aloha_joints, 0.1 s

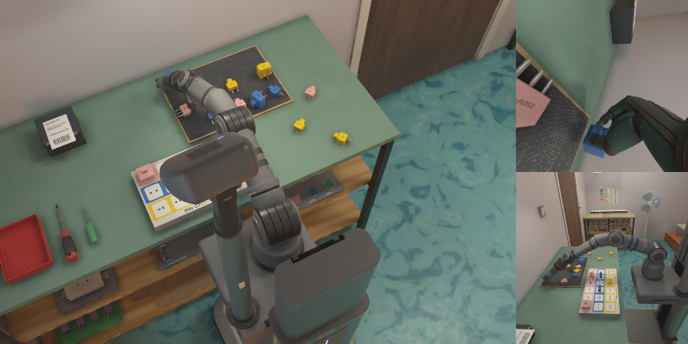R joints 3 62 8 58 47 11 -120, 752 44 58, 60 -36 -71, 51 86 0, 3, tips 12 28 103, 14 52 104, 6 37 58. Torso joints 485. Base. Camera -455 269 1415, 48 -21 -85, -44 -90 -3
[0.050, 1.073, 0.147, 1.010, 0.828, 0.196, -2.099, 0.04, 0.012, 0.028, 0.103, 0.014, 0.052, 0.104, 0.006, 0.037, 0.058, 0.485, 0.000, 0.000, 0.000]

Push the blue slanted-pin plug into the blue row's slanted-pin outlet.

[0.010, 0.938, 0.042, 1.066, 0.827, 0.360, -1.979, 0.00, 0.016, 0.057, 0.089, 0.018, 0.024, 0.090, 0.006, 0.037, 0.055, 0.485, 0.000, 0.000, 0.000]
